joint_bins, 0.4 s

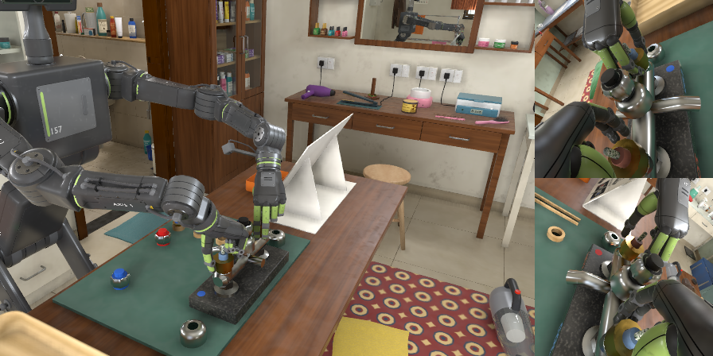R joints 75 12 -58 34 91 -74 -64, 643 -97 117, 0 0 -100, 24 97 0, 35, tips 15 20 124, 25 68 125, 6 72 125, -10 43 56, -22 42 50. L joints 82 18 -86 48 106 -55 -39, 645 71 122, -1 0 -100, -48 88 0, 61, tips 16 -9 124, 24 -86 126, 6 -85 125, -10 -42 60, -22 -40 54. Torso joints 448. Base. Camera 1076 -746 652, -42 82 -40, 88 47 3

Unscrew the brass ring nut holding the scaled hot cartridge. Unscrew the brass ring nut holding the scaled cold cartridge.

128 128 128 128 128 128 128 54 128 128 128 128 128 128 128 128 128 128 128 128 128 128 128 127 119 136 107 136 112 95 150 128 127 128 128 128 128 128 129 127 128 128 130 129 128 132 128 128 128 128
